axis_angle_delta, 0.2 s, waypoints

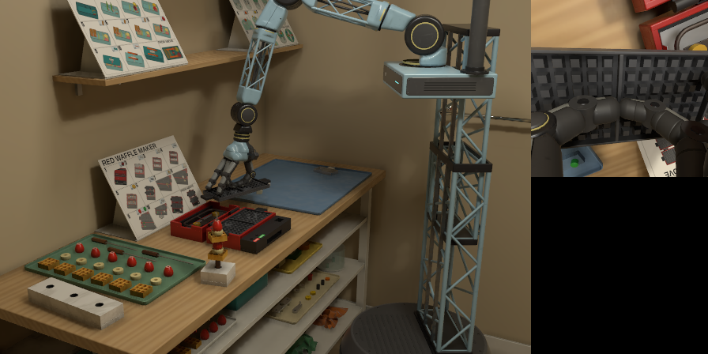R 722 -13 101, 11 8 -99, 79 59 14, 0, tips 0 -11 159, 30 95 176, 0 8 162, -30 105 172. Camera 612 2224 825, 0 -96 -29, -100 0 0

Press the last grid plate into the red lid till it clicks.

position: 3.6 5.8 0.3; rotation: -0.01 -0.02 1.00 8.4; thumb: 0.0 2.0 -1.5; index: 0.0 0.0 0.0; middle: 0.0 -3.2 -2.7; ring: 0.0 0.3 -0.2
